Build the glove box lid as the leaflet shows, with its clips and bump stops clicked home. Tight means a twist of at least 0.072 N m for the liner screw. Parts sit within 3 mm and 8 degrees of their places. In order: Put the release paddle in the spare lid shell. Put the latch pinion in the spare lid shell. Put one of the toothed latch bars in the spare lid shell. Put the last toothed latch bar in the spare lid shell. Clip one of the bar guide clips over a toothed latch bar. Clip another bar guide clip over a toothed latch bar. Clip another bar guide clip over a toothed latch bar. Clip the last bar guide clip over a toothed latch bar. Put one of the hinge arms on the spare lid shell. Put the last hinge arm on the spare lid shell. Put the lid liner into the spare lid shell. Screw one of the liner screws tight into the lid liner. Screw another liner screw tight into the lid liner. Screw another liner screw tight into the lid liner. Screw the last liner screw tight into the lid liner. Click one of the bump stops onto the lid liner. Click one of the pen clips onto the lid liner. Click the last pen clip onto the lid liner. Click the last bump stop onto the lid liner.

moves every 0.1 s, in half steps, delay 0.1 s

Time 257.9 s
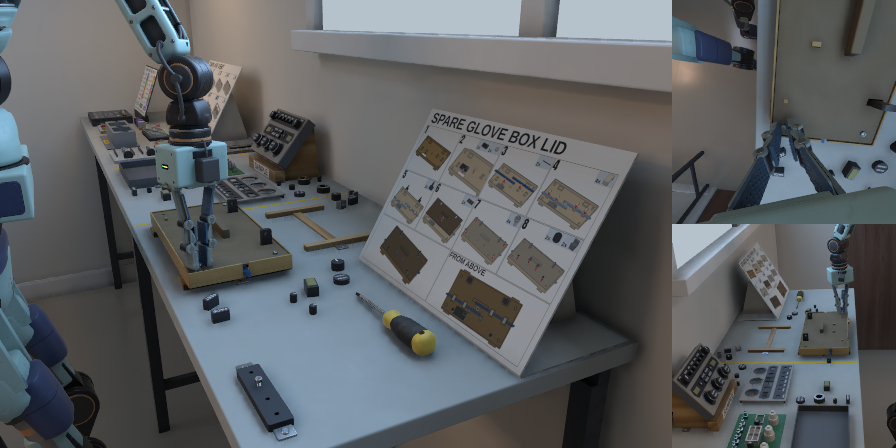C520 R442592471499600494562506579013e395449487

hold
hold
R500500498500502500495
hold
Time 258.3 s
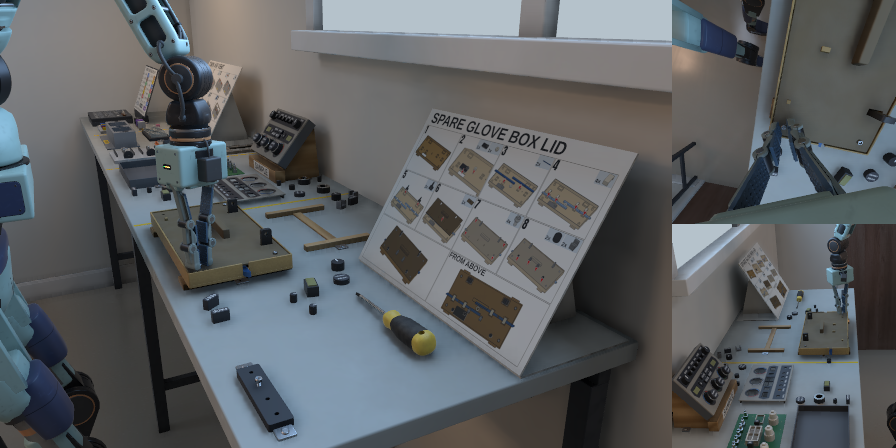C520 R442592471499600494560506579013e395449487

hold
hold
hold
hold
R498500500500500500497
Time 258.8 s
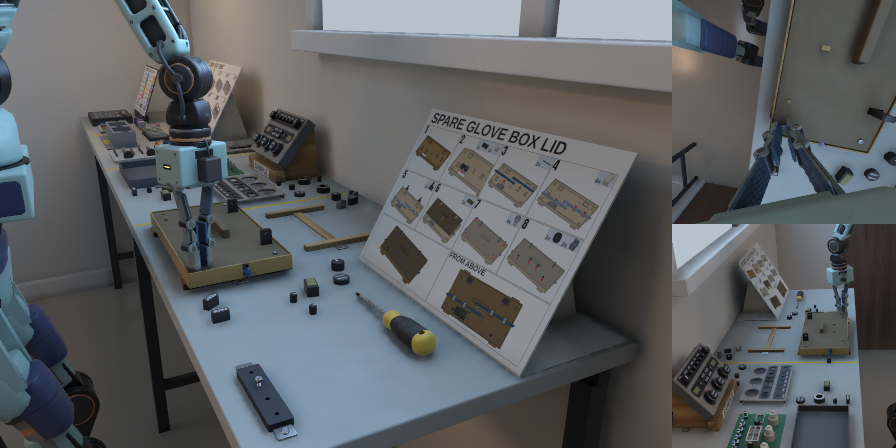C520 R442592471499600493561506579009e395449487

hold
R498500500500514500500
R498500500500548498500
R498500500499582496500
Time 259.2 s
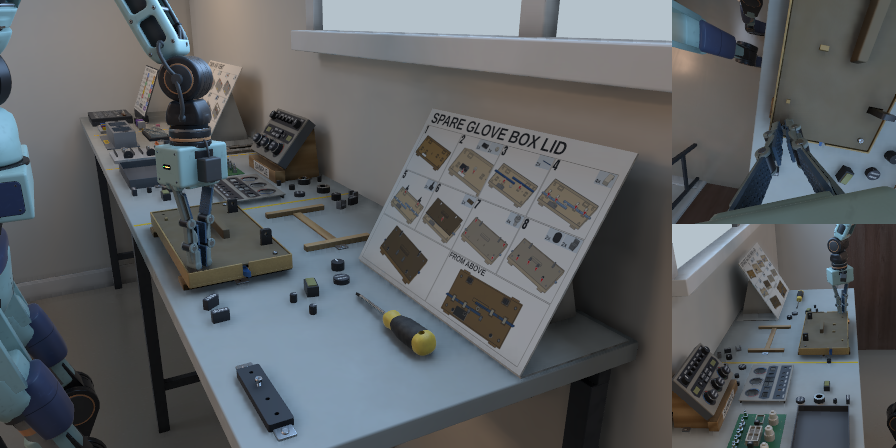C520 R442592471499600494568506573008e396449488

R498500500499604494500
R498500500499614494500
R500500500497616493500e511506546
R500500502497616493500
